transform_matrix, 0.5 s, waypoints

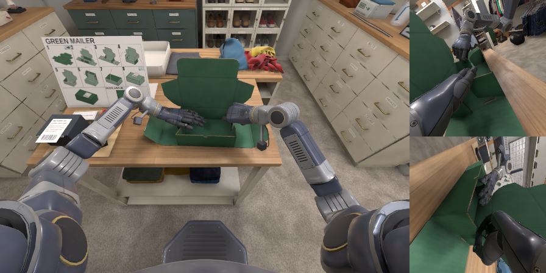R 544 -120 47, 55 -1 -83, 20 97 12, 0, tips 17 42 106, 19 56 108, 7 45 63, -11 43 56, -22 42 51. L 513 97 5, -15 -30 -94, -7 95 -29, 28, tips 53 -105 74, 27 -143 97, 4 -153 102, -18 -145 97, -40 -124 82. Base. Head 0 54. Camera 103 0 543, 59 0 -81, 0 -100 0
right matrix: -0.809 0.197 0.554 0.544 0.228 0.974 -0.013 -0.120 -0.542 0.116 -0.832 0.047; gripper: 0.000; thumb: 0.017 0.042 0.106; index: 0.019 0.056 0.108; middle: 0.007 0.045 0.063; ring: -0.011 0.043 0.056; little: -0.022 0.042 0.051
left matrix: -0.985 -0.072 -0.155 0.513 -0.023 0.954 -0.299 0.097 0.169 -0.291 -0.941 0.005; gripper: 0.028; thumb: 0.053 -0.105 0.074; index: 0.027 -0.143 0.097; middle: 0.004 -0.153 0.102; ring: -0.018 -0.145 0.097; little: -0.040 -0.124 0.082
base: 0.000 0.000 0.000
head: 0.001 0.944

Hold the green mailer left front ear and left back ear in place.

right matrix: -0.867 0.190 0.461 0.527 0.243 0.968 0.058 -0.135 -0.436 0.163 -0.885 0.090; gripper: 0.016; thumb: 0.016 0.023 0.106; index: 0.016 0.072 0.107; middle: 0.007 0.044 0.068; ring: -0.011 0.042 0.060; little: -0.022 0.041 0.055
left matrix: -0.980 -0.061 -0.188 0.508 -0.006 0.960 -0.281 0.097 0.197 -0.274 -0.941 -0.012; gripper: 0.035; thumb: 0.066 -0.098 0.077; index: 0.026 -0.144 0.097; ring: -0.018 -0.144 0.098; little: -0.040 -0.124 0.083
head: -0.001 0.943
